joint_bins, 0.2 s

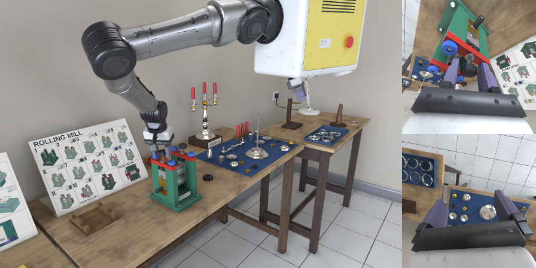R joints -63 125 16 118 89 -59 17, 327 -422 321, -31 -21 -93, -57 82 0, 94. L joints 25 82 -75 121 52 -38 5, 298 391 226, 19 -20 -96, 71 70 0, 40. Torso joints 588. Base. Camera -598 795 625, 80 -51 -32, -55 -84 -2

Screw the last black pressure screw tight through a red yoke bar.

128 128 128 128 128 128 128 255 149 118 119 128 137 85 129 110 128 128 128 128
